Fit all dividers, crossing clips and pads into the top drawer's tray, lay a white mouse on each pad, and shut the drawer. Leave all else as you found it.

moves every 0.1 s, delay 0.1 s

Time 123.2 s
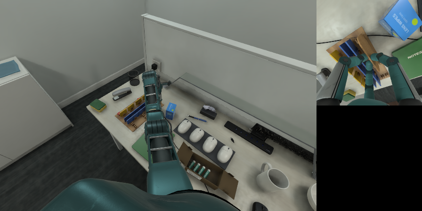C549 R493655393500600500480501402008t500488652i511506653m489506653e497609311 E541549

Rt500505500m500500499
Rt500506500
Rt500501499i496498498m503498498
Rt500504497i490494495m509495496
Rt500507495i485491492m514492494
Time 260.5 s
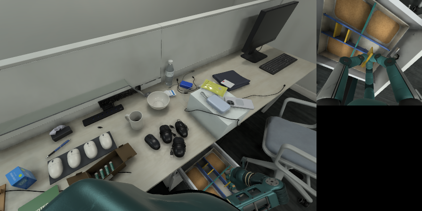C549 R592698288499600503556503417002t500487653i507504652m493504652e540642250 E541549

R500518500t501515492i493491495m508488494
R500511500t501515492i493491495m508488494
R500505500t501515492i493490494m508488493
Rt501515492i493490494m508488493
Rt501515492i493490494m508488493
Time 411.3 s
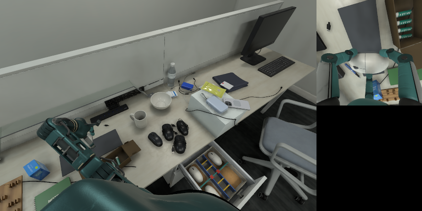C549 R414658330502600499475500403066t500458652i532519652m461523652e459624277 E541549

R563483512503519496500i488495497
R565488511504519495500i488495497
R566492509506519494500i488495497
R567495508507519495500i488495497
R567498506507519495500i488496497
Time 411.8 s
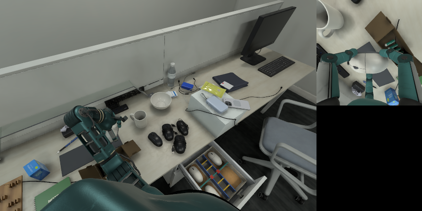C549 R449651337509599506443510418066t500458652i532519652m461523652e473632278 E541549

R568499504507519496500i488496497
R568499502507520497500i488496497
R568499500508521497500i488496497
R568498498508522498500i488496497
R568498496509522499500i487496497
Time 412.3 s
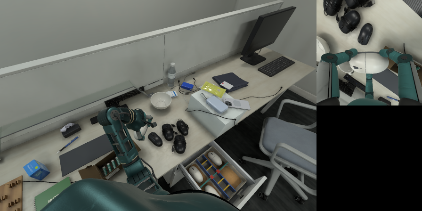C549 R482650338516598514420521444066t500458652i532519652m461523652e485638276 E541549

R568497493509523500500i487496497
R567497491510523501500i487496497
R566497488510524502500i487496497
R566497486510525501500i487497497
R566499484509526501500i487497497
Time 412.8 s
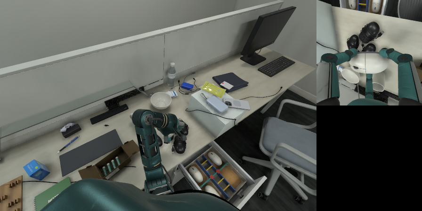C549 R518649335521595522404525486066t500458652i532519652m461523652e499642272 E541549

R565501482509526501500i487497497
R564504481509527501500i487497497
R564507480509528501500i487497497
R563512480509529502500i487497497
R562515480509529503500i487497497m516491496
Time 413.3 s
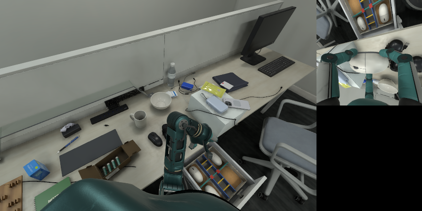C549 R553650325530592526409519537066t500458652i532519652m461523652e511644268 E541549

R562518480509529504500i487497497
R562521480509529505500i487497497
R560524480509528506500i487497497
R559525479509528506500i487497497
R557525477510527507500i488497497
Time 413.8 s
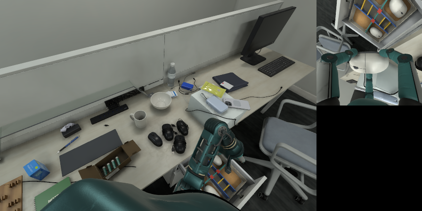C549 R586660314534591524440502580066t500458652i532519652m461523652e525642267 E541549

R552523476510526507500i488497497
R540517479508521505500i488498497
R527512484506515503500i488498497
R514506491503508502500i488498497
Ri488498497
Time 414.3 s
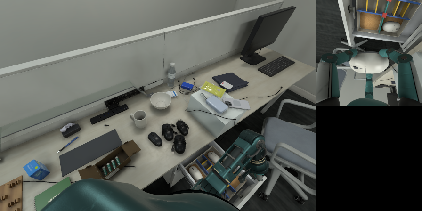C549 R610671303534591524480482596066t500458652i532519652m461523652e539638266 E541549

Ri488498497
Ri488498497
Ri488498497
Ri488498497
R500502500i488498497
R500507500t500508499i488498497e500507500
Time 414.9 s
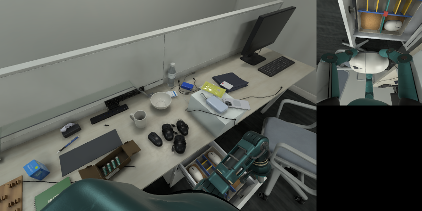C549 R611671303534591524480482596066t500458652i532519652m461523652e540638266 E541549

R500513500i488498497e500514500
R500520500i488498497e499520500
R500525500i488498497e499522499
R500526500i488498497e498523499
R500522500i488498497e499522500
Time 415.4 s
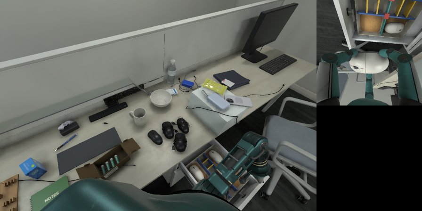C549 R611673303534591523480482596066t500458652i532519652m461523652e539638266 E541549

R500521500i488499497e499521500
R500519500i488499497e500520500
R500520500i488499497e500520500
R500519500i488499497e500521500
R500520500i488499497e500521500
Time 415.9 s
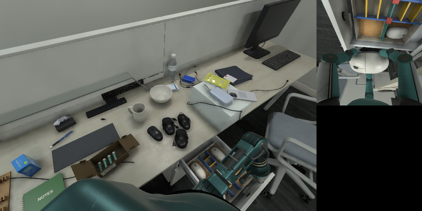C549 R611673303534591524480482596066t500458652i532519652m461523652e539638266 E541549

R500520500i488499497e500521500
R500519500i488499497e500521500
R500514500i488499497e501520501
R500506500t499507498i488499497e501512501
Ri488499497
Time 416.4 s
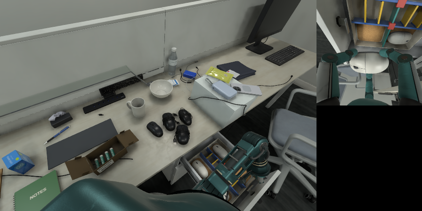C549 R611672303534591524480482596066t500458652i532519652m461523652e540638266 E541549

Ri488499497
Ri488499497
Ri488499497
R500501500i488499497
R500507500499502502500i488499498
R500515501498504505500i488500498
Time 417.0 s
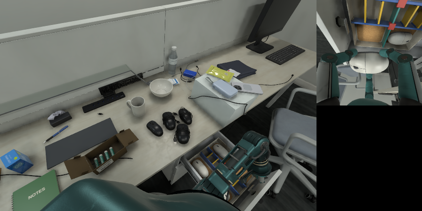C549 R611672303534591523481482597066t500458652i532519652m461523652e540637267 E541549

R501523501497505508500i488500498
R501529501496506510500i488499497m516491496
R500526501496504508500i488499497
R500517500497502506500i488499497
R500509500498500503500i488499497
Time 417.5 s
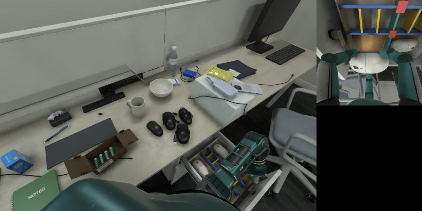C549 R611684303523596515491486599066t500458652i532519652m461523652e545634270 E541549

Ri488500497
R499500500500500500500i488500498
Ri488500498
Ri488500498
Ri488499497
R501502500i488499497
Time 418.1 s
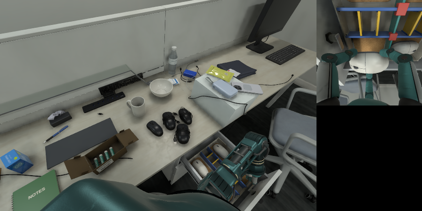C549 R611686303520597514491488599066t500458652i532519652m461523652e546633271 E541549

R501509500i488499497
R501516500i488499498
R502524501i488500498
R502526502i488500498
R502522502i488499497
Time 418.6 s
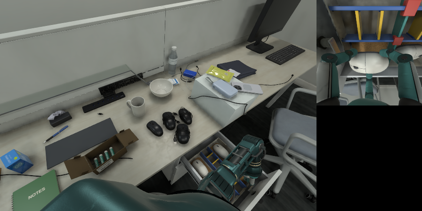C549 R611694303520597514491488599066t500458652i532519652m461523652e547632271 E541549

R502515501i488499497
R502512501i488499497
R501510501i488499497
R500508501i488500497
R500505500i488500498
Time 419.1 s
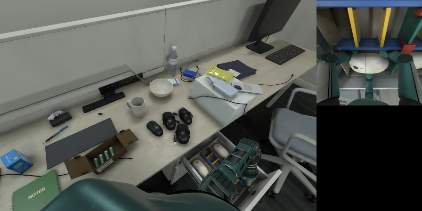C549 R612703304520597514491488599066t500458652i532519652m461523652e549630273 E541549

Ri488500498
R500501501t500505499i492500499m510494498
Rt500501500i498500500m502499500
Rt500499500i501500500m499500500
Rt500499500m499501500
